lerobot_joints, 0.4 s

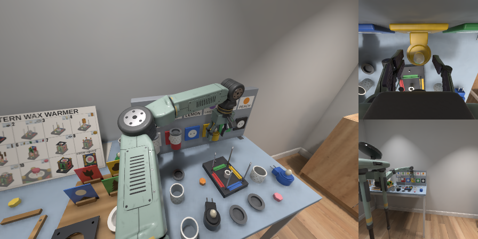R joints -5 112 82 89 76 98 95, 648 -357 123, 14 0 -99, -2 -100 -1, 68. Torso joints 545. Base. Camera 242 -28 499, 82 -27 -51, -31 -95 0
{"j1.pos": -5.0, "j2.pos": 111.9, "j3.pos": 81.8, "j4.pos": 88.7, "j5.pos": 76.5, "j6.pos": 97.8, "j7.pos": 95.4, "grip.pos": 57, "t1.pos": 544.7, "forward.pos": 0.0, "left.pos": 0.0, "turn_left.pos": 0.0}

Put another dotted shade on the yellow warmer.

{"j1.pos": -16.8, "j2.pos": 112.4, "j3.pos": 74.9, "j4.pos": 104.8, "j5.pos": 70.9, "j6.pos": 98.3, "j7.pos": 89.0, "grip.pos": 57, "t1.pos": 544.6, "forward.pos": 0.1, "left.pos": 0.0, "turn_left.pos": 0.0}
